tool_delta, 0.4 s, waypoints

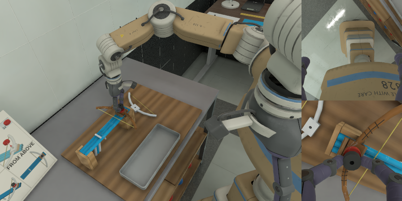R -170 692 661, 0 100 0, -16 0 -99, 21, tips 0 -19 145, 0 19 145. L 139 332 175, 0 100 0, -27 0 96, 126, tips 0 75 146, 0 -74 147. Base. Camera 848, -4 71 70, 100 5 0

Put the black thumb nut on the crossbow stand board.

R501500500500500401485t500520491i500471486 L500500500500500500500 B500500500
